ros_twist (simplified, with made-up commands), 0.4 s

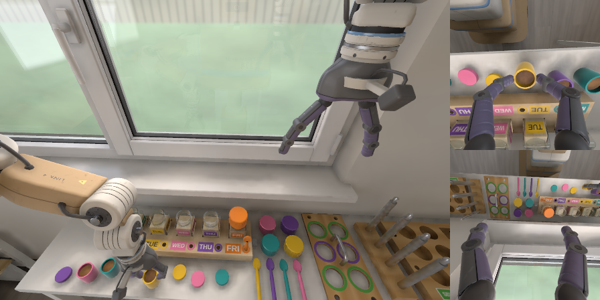R 375 -164 445, 0 0 -100, 0 100 0, 126, tips 0 -74 146, 0 74 147. L 286 225 52, 0 0 -100, 1 100 0, 37, tips 0 27 146, 0 -26 147. Base. Camera 107 5 644, 79 4 -61, 5 -100 0

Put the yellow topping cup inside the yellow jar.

right_twist: {linear: {x: 0.000, y: 0.000, z: 0.000}, angular: {x: 0.00, y: 0.00, z: 0.00}}
right_gripper: {position: 0.126}
right_thumb: {thumb_x: 0.000, thumb_y: 0.000, thumb_z: 0.000}
right_index: {index_x: 0.000, index_y: 0.000, index_z: 0.000}
left_twist: {linear: {x: 0.089, y: 0.012, z: 0.137}, angular: {x: 0.00, y: 0.00, z: 0.00}}
left_gripper: {position: 0.022}
left_thumb: {thumb_x: 0.000, thumb_y: 0.000, thumb_z: 0.000}
left_index: {index_x: 0.000, index_y: -0.003, index_z: 0.001}
cmd_vel: {linear: {x: 0.000, y: 0.000}, angular: {z: 0.000}}
